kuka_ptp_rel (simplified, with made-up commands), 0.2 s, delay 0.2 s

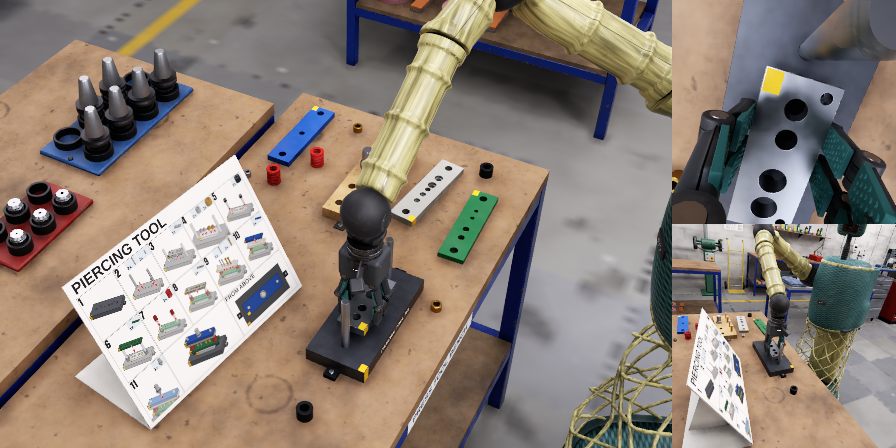R joints 121 8 48 96 -56 -56 -3, 726 89 66, 0 0 -100, 92 -38 0, 56. Torso joints 619. Base. Camera 651 1275 1387, 8 -73 -68, -99 -10 0

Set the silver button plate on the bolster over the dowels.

PTP_REL {A1 -0.17, A2 -0.06, A3 -0.19, A4 0.03, A5 -0.11, A6 0.27, A7 0.03}
GRIP(46.0)
